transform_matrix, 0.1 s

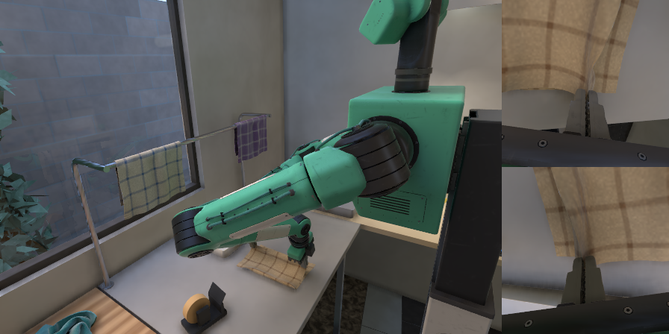R 543 11 49, 0 -32 -95, -1 95 -32, 2. L 317 10 50, 0 -30 -95, 1 -95 30, 2. Base. Camera -40 773 730, 56 -75 -34, -81 -58 -5
right matrix: -1.000 -0.010 -0.003 0.543 -0.009 0.949 -0.317 0.011 0.006 -0.316 -0.949 0.049; gripper: 0.002
left matrix: 1.000 0.007 -0.001 0.317 0.006 -0.953 -0.301 0.010 -0.003 0.301 -0.954 0.050; gripper: 0.002
base: 0.000 0.000 0.000

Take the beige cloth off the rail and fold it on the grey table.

right matrix: -1.000 -0.010 -0.004 0.542 -0.009 0.953 -0.304 0.010 0.007 -0.304 -0.953 0.046; gripper: 0.000
left matrix: 1.000 0.007 -0.003 0.317 0.006 -0.954 -0.298 0.009 -0.005 0.298 -0.954 0.047; gripper: 0.000
